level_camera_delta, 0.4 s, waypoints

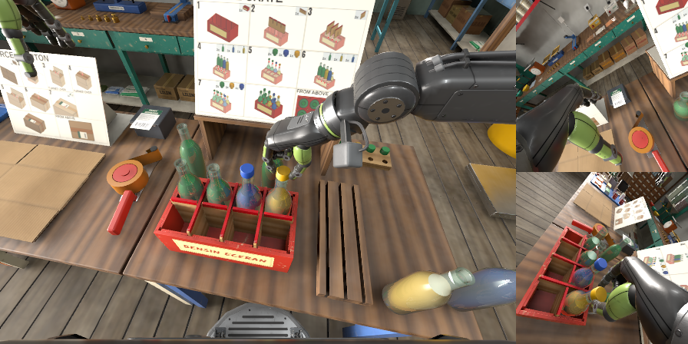R 50 343 273, 0 100 1, -92 -1 39, 13, tips 15 27 124, 15 65 125, 7 45 63, -10 43 56, -22 41 51. L -386 185 424, 0 100 0, 1 0 -100, 96, tips 15 12 123, 21 -106 124, 4 -106 125, -13 -107 122, -28 -104 102. Base. Head 0 52. Camera 601, 0 79 62, 100 0 0

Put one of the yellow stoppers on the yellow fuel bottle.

R500503500500500500487t500501499i500499499m500499501r500500500l501499500 L500500500 E500500
